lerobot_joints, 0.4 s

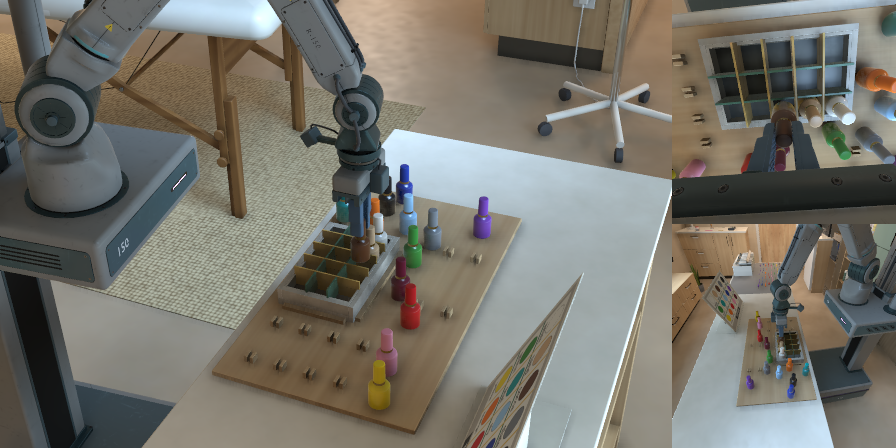R joints -22 37 -7 116 9 28 15, 494 134 128, 0 0 -100, 10 100 0, 17. Torso joints 533. Base. Camera 897 -1148 1043, -27 78 -56, 95 31 -3
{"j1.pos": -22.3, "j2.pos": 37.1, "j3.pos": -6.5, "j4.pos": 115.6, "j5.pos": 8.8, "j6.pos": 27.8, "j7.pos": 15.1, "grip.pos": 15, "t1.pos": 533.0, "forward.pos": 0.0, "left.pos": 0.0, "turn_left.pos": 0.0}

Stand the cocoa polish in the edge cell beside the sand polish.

{"j1.pos": -21.4, "j2.pos": 41.8, "j3.pos": -5.4, "j4.pos": 115.0, "j5.pos": 9.5, "j6.pos": 23.6, "j7.pos": 14.4, "grip.pos": 0, "t1.pos": 533.1, "forward.pos": -0.1, "left.pos": 0.0, "turn_left.pos": 0.0}
